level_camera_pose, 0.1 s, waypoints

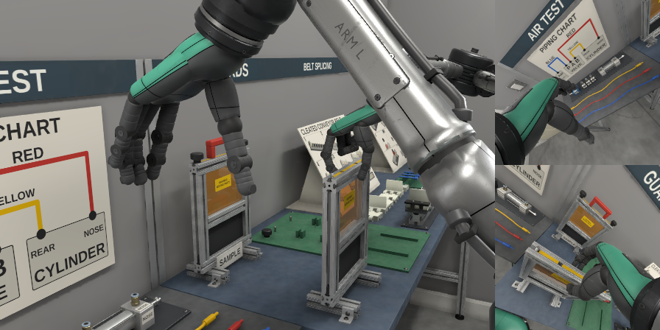R 187 213 890, -2 100 -1, -86 -1 51, 36, tips 15 16 124, 24 67 125, 6 68 126, -10 42 58, -22 41 52. L -54 105 439, 0 100 0, 85 0 -52, 96, tips 15 12 123, 21 -106 124, 4 -106 125, -13 -107 122, -28 -104 102. Base. Camera 465, 0 21 98, 100 2 0
R547553473498600499414499551036t500500500i500500500m500500500r500500500l500500500 L486526360500600500585500448096t500500500i500500500m500500500r500500500l500500500 B500500500

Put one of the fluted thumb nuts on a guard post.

R547553473498600499414499551042t500499500i500508500m500508500r500499506l501499504 B500501500
